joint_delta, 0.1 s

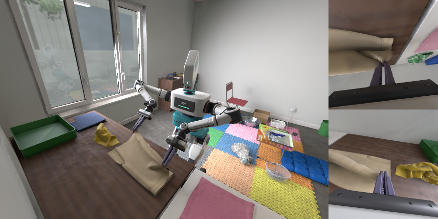R joints 123 52 -125 135 -140 68 -82, 527 -203 889, 82 0 -58, 0 -100 0, 3. L joints 114 37 -126 112 -145 58 -78, 630 173 852, 83 0 -55, 0 100 0, 9. Torso joints 207. Base. Camera 1122 527 1478, -73 -55 -41, -61 79 3

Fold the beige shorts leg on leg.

R475504489528462520527497 L483508496524455520530496 B500500500
